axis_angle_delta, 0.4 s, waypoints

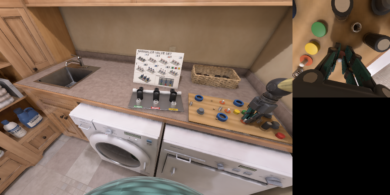R 604 -573 42, 0 0 -100, -98 -20 0, 15. Base. Camera 135 7 558, 76 7 -65, 10 -100 0

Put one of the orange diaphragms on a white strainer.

position: 0.0 0.0 0.4; rotation: -0.43 -0.90 0.12 0.1; gripper: 0.0
base: 0.0 0.0 0.0
